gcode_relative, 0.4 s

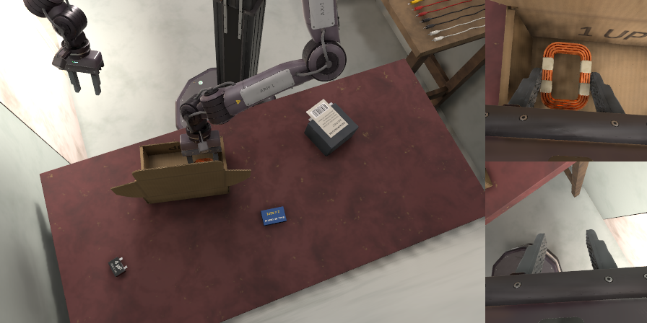R 460 -223 978, 36 12 -93, 31 -95 0, 50. L 501 174 878, 42 29 -86, 56 -83 0, 61. Base. Camera 812 407 1975, -33 -12 -94, -43 90 3

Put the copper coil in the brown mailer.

T2 G91 G1 X2.8 Y2.0 Z-31.6 A-0.1 B0.3 C0.1 S75.6
